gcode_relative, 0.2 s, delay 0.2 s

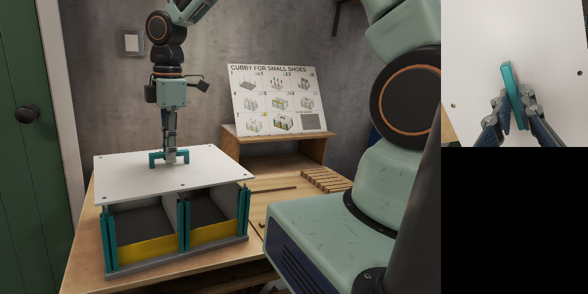R 444 242 221, 0 0 -100, -99 -10 0, 13. Base. Camera -166 328 453, 89 -32 -33, -32 -95 4

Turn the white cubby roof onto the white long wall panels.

G91 G1 X-0.2 Y0.1 Z-7.6 A0.0 B0.0 C0.0 S0.0
